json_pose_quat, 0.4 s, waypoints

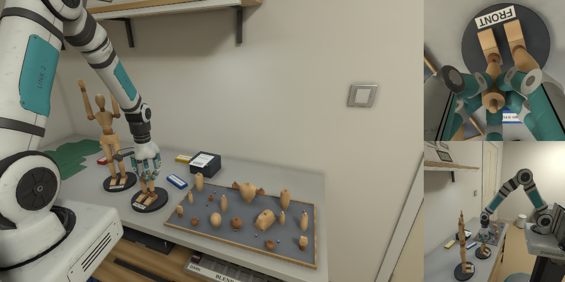R 510 46 127, -1 0 -100, 100 7 -1, 19, tips 0 -17 147, 15 -5 147, 10 14 146, -11 15 146, -17 -6 146. Camera -141 -408 600, 88 26 -41, 26 -96 -4
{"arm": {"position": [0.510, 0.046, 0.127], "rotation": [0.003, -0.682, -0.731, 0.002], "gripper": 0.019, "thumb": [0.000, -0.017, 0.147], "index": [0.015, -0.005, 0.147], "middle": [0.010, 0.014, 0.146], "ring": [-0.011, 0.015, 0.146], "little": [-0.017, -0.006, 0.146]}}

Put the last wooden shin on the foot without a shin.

{"arm": {"position": [0.510, 0.046, 0.117], "gripper": 0.004, "thumb": [0.000, -0.004, 0.139], "index": [-0.003, -0.002, 0.137], "middle": [0.000, -0.002, 0.135], "ring": [-0.001, -0.002, 0.136], "little": [0.000, 0.001, 0.136]}}
